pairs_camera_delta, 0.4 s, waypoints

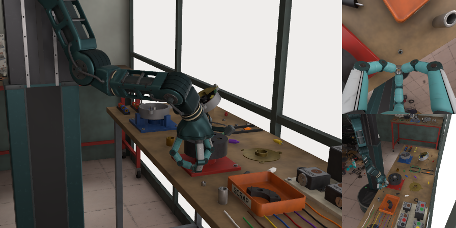R 62 149 1147, -1 97 25, -74 16 -65, 14, tips 0 -16 136, 13 7 136, -13 8 135. Base. Camera 480, 2 -97 -26

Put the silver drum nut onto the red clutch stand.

position x=+10 y=-84 z=+7 rotation rx=+0.5 ry=-3.5 rz=-0.5 grip=-14 thumb thumb_x=+0 thumb_y=+7 thumb_z=-5 index index_x=-11 index_y=-7 index_z=-9 middle middle_x=+11 middle_y=-7 middle_z=-8 | base forward=+0 left=+0 turn_left=+0.0
